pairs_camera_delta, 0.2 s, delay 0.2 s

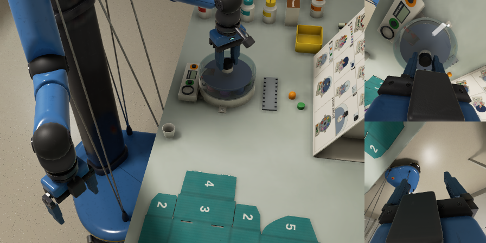R -247 187 1150, 5 66 75, -66 59 -48, 94. L 135 -179 1495, 5 66 75, 90 -36 26, 40. Base. Camera 1113, -5 -66 -75

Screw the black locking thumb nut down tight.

R: position x=+0 y=+0 z=+0 | L: position x=+0 y=+0 z=-1 grip=-15 | base forward=+0 left=+0 turn_left=+0.0
